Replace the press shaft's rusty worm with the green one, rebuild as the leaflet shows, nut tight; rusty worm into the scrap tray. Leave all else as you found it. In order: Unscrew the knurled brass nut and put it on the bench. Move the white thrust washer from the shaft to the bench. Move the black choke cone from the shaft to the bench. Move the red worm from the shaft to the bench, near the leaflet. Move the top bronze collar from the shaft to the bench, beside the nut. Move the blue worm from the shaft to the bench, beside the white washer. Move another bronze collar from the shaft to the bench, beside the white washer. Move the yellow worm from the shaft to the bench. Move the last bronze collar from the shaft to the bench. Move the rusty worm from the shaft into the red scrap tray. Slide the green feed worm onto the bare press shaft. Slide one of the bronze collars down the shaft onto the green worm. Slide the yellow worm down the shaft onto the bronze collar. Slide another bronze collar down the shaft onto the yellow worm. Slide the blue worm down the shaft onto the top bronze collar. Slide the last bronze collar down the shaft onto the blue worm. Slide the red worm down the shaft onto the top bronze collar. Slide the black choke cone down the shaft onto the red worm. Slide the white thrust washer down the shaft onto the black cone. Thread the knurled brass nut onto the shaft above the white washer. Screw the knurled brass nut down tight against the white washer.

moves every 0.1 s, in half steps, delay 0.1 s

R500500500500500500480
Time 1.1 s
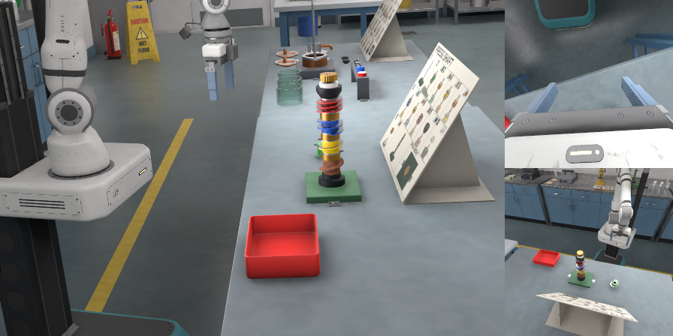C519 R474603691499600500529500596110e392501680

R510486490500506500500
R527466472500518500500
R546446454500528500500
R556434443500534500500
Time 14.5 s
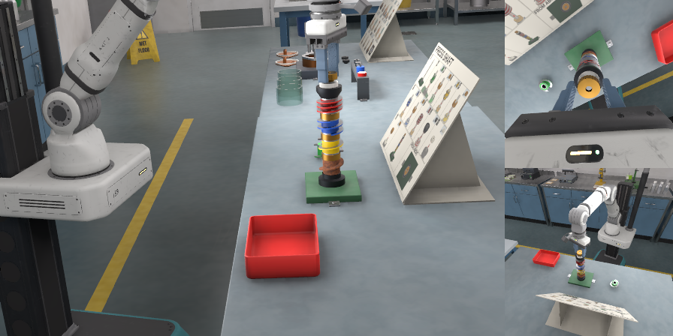C519 R535584634500600500452500412046e445526659

R500498500500532500500
R500500500500580500500
R500500500500614500500
R500500500500626500500
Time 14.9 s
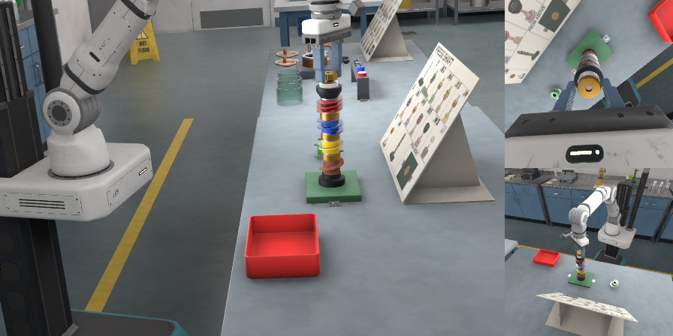C519 R535584634500600500424500435046e445526659

R500500500500626500500
R500500500500626500500
R500498500500626500500
R500498500502626500500
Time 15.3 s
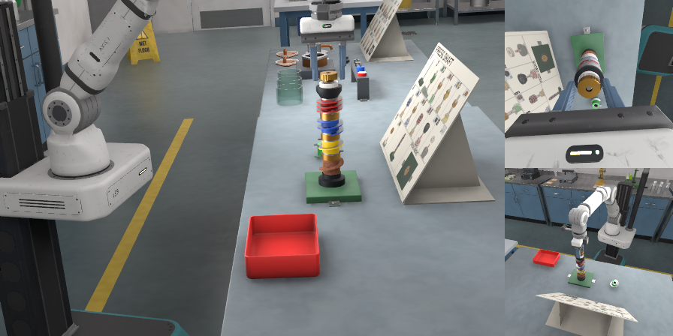C519 R536584634500600500402500519046e446526659

R500500500502626498500
R500500500500626500500
R498500500500626500500
R500500500500626500500
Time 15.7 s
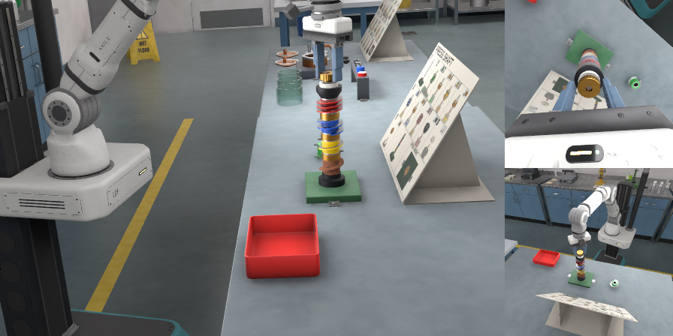C519 R536584634500600500453500588046e446526659

R498498500502626500500
R500498500502626500500
R500500500500626500500
R500500500500626500500
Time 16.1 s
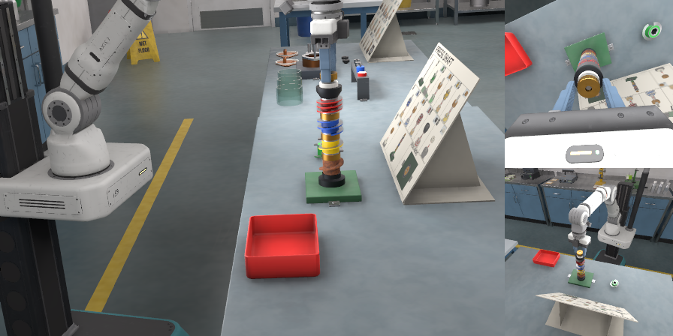C519 R536584634500600500540500592046e446526659

R500500500500626498500
R500500500500626498500
R498500500502626500500
R500500500502626500500
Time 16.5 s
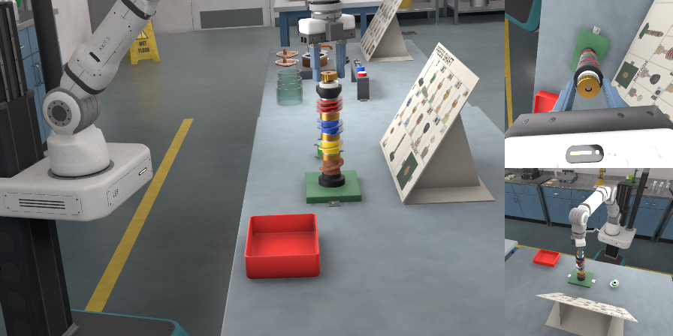C519 R536584634500600500597500526046e446526659

R500498498502626500500
R500498500500626500500
R498500500500628500500
R500500502500626498500
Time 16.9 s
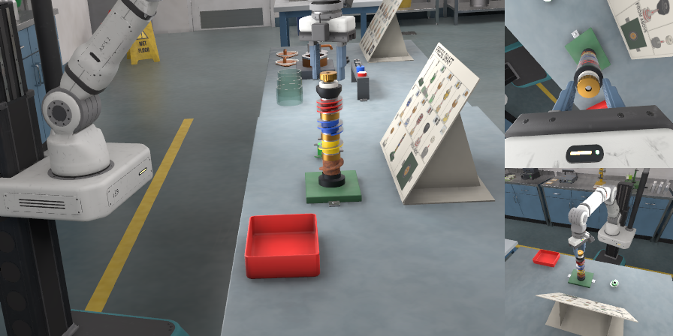C519 R535584634499600500581501441046e446526659

R500500500500626498500
R500498500500626500500
R500500500500596500500
R500500500500546500500
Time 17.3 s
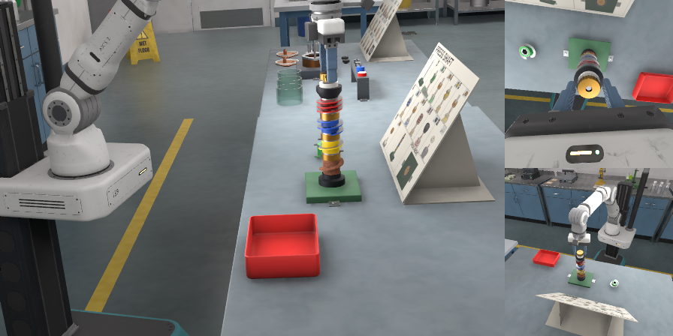C519 R536584634500600500505500400046e446526659

R498500500500512500500
hold
R500500500500500500474
hold
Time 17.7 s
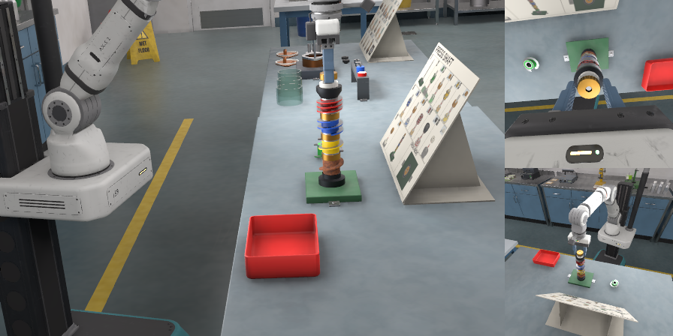C519 R535585634500600500494500400046e446526659

hold
hold
hold
hold
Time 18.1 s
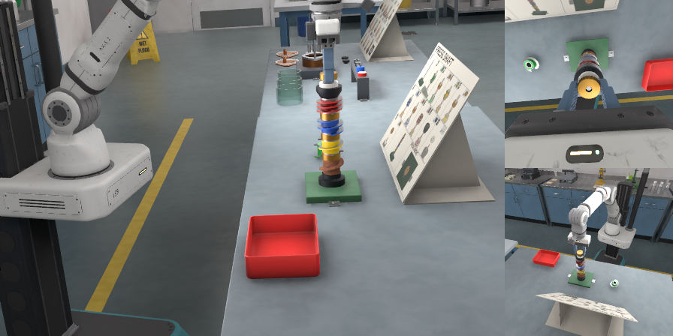C519 R536585634500600500494500400037e446526659

hold
R500498500500468500500
R500498500500420500500
R500498500500386500500
R500498500500376500500
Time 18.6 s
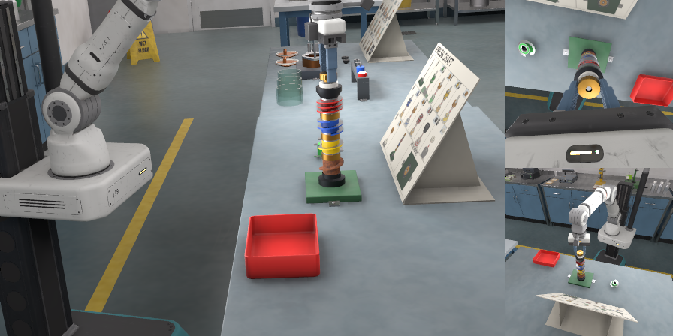C519 R536585634500600500529500404037e446526659

R500498500500374500500
R500498500500374500500
R500498500498374500500
R500498500498374500500
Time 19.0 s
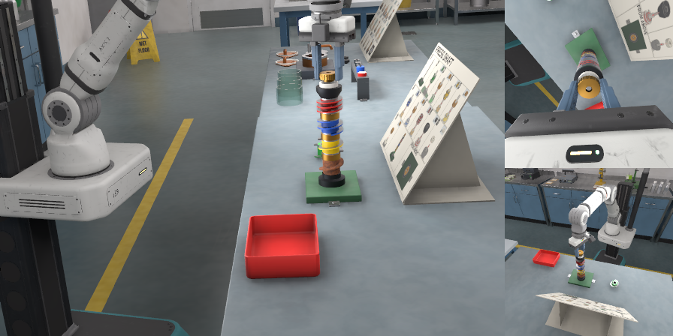C519 R535584634500600500593500463037e446526659

R500498500498372500500
R500498500500372500500
R500498500500374500500
R500498500498374500500
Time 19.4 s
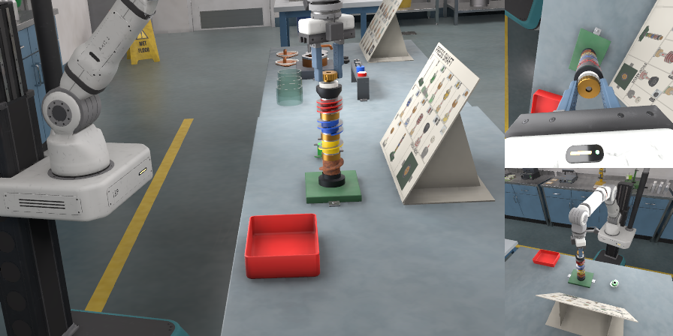C519 R535584634500600500587500550037e445526659

R500498500498374500500
R500498500498374500500
R500498500498374502500
R500498500498374500500
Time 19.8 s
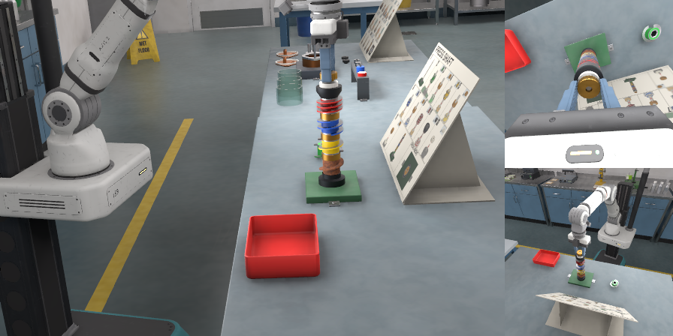C519 R535584634500600501516499599037e445526659

R500498500498374500500
R502498500498374500500
R500498500498372500500
R500498500498372498500
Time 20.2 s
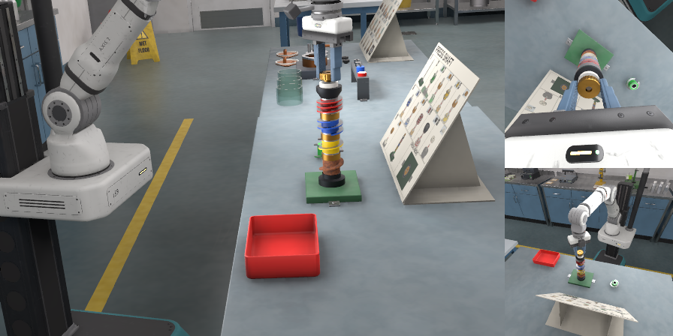C519 R535584634499600500433499574037e446526659

R500498500500374498500
R500498502500374498500
R500498502500374498500
R500498502500374500500
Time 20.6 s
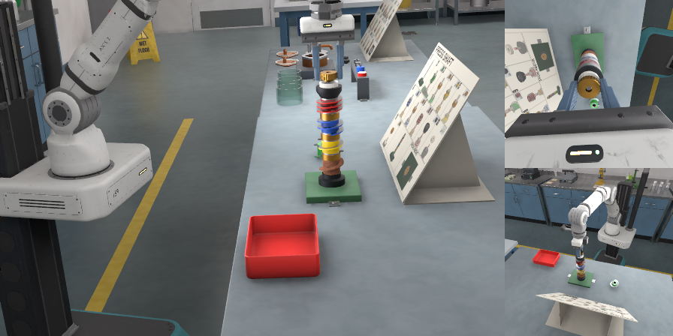C519 R535584634500600500400500493037e446526659

R500498502500374500500
R500498500500374498500
R500498500500404498500
R500498500500452500500
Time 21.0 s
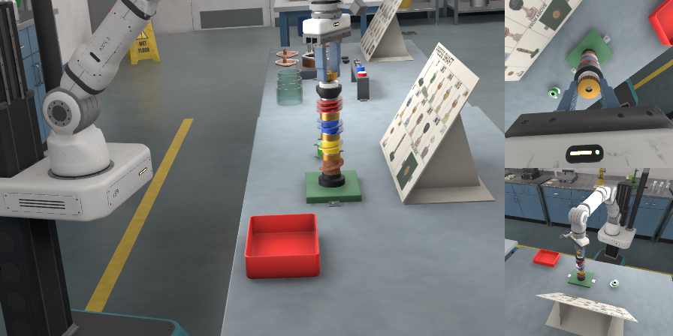C519 R535584634500600500442500419037e446526659

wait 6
R500496500
hold
hold
R500496500500500498510
hold
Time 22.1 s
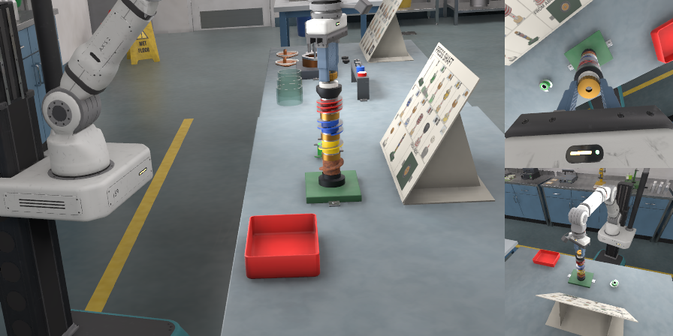C519 R535584634500600500451500413037e446526659

hold
hold
R498502500500512502500
R498500500500554500500
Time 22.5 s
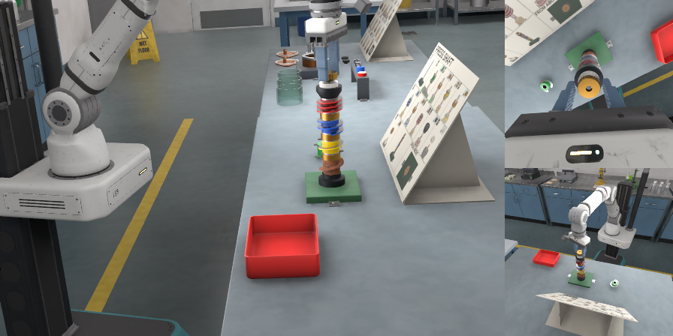C519 R536584634500600500451500413047e445526659

R500500500500598500500
R500500502500622500500
R500500502502626500500
R500500500500626500500
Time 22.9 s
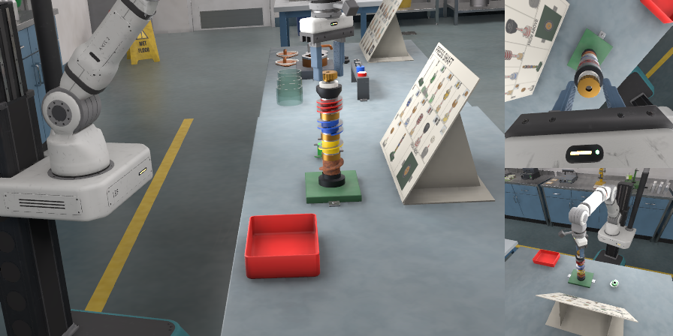C519 R535584634500600500411500454047e446526659

R498498498500626500500
R500500500500626500500
R500500500500626498500
R500500500500626500500
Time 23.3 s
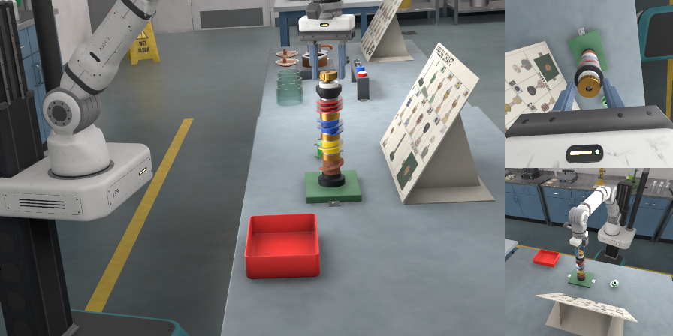C519 R536584634500600500408500540047e446526659

R498498500502626500500
R500500500502626500500
R500500500500626498500
R500500500500626500500
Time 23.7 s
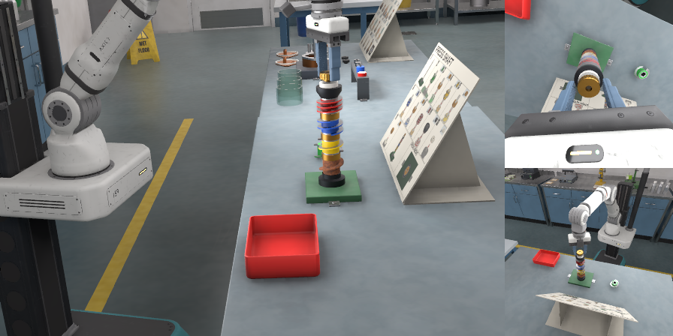C519 R535584634500600500474500597047e445526659

R498498500502626500500
R498498500502626500500
R500498500500626500500
R500500500500626500500
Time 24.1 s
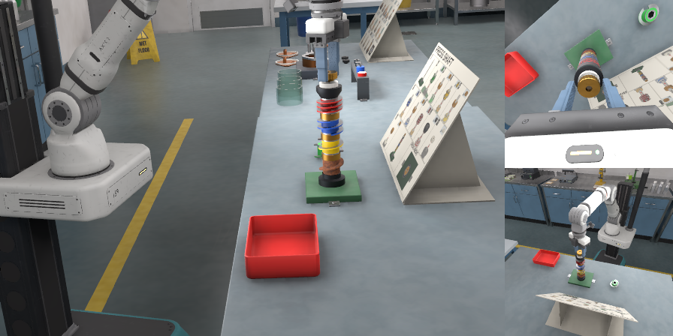C519 R535584634500600500550500587047e445526659

R500500500500628498500
R500500500500628498500
R500498500502626498500
R500500500502626500500
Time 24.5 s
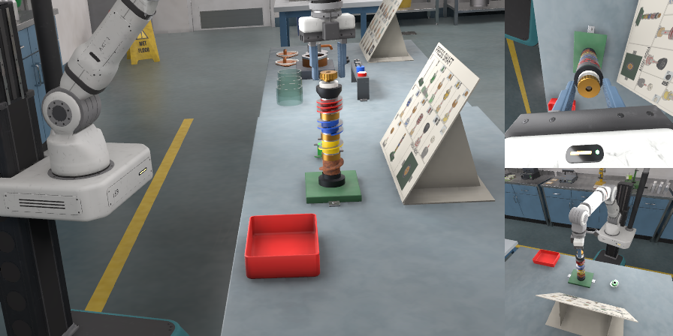C519 R535584634500600500600500503047e445526659

R498500500502626500500
R500500502500626500500
R500500500500626500500
R500498500500626500500
